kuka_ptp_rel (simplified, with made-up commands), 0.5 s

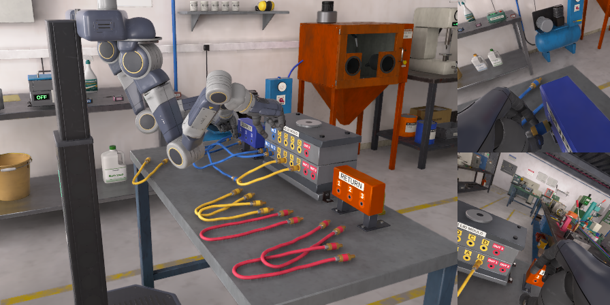R joints 40 29 29 111 44 -107 -31, 396 -448 1107, 38 20 -91, 92 -16 35, 20, tips 15 23 124, 16 71 126, 6 44 74, -10 40 66, -21 39 59. L joints -44 30 26 75 -56 -91 111, 548 136 931, 42 0 -91, -1 -100 0, 4, tips 13 -34 124, 16 -60 125, 7 -45 63, -10 -43 56, -22 -42 51. Torso joints 679. Base. Camera -232 -1541 1445, 39 87 -31, 91 -41 0

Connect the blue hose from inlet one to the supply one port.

R: GRIP(19.2)
L: PTP_REL {A1 0.59, A2 1.27, A3 0.07, A4 -1.81, A5 -0.69, A6 -0.18, A7 1.59}
L: GRIP(0.0)
L: SET_thumb({thumb_x -1.1, thumb_y -2.7, thumb_z -2.3})
L: SET_index({index_x 1.2, index_y 1.0, index_z -1.3})
